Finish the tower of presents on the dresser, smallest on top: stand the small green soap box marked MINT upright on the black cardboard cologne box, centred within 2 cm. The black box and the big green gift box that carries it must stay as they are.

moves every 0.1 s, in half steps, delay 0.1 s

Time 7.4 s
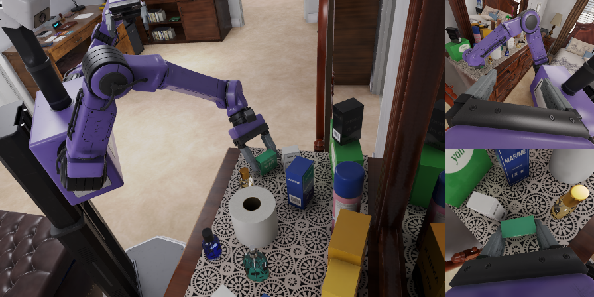C541 R499665420534579449417500445061e423574410 L413582494514535407401498484094e354615587

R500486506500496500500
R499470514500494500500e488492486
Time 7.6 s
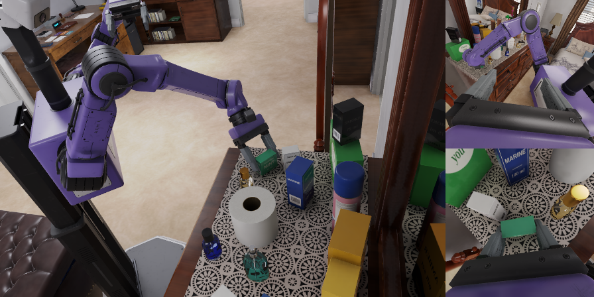C541 R499665420534579449417500445061e422574409 L413582494514535407401498484094e354615587

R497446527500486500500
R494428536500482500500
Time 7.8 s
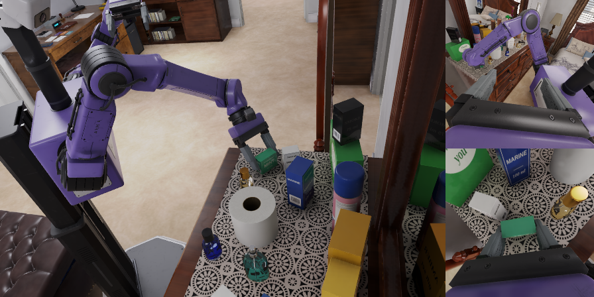C541 R499664420535579449417500444061e422574409 L413582494514535407401498484094e354615587

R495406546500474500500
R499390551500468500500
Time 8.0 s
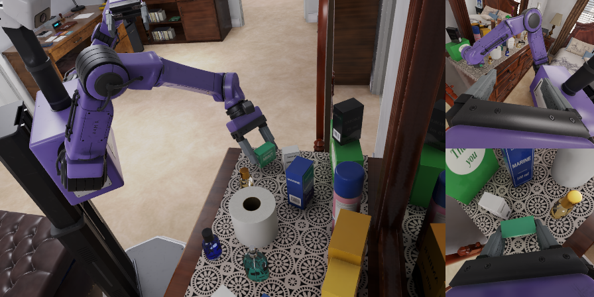C541 R498659423537579451420500440061e420572407 L413582494514535407401498484094e354615587

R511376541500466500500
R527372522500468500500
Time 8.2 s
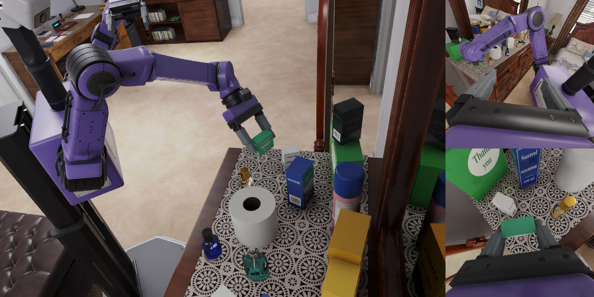C541 R498651427541579454425500434061e416570405 L413582494514535407401498484094e354615587

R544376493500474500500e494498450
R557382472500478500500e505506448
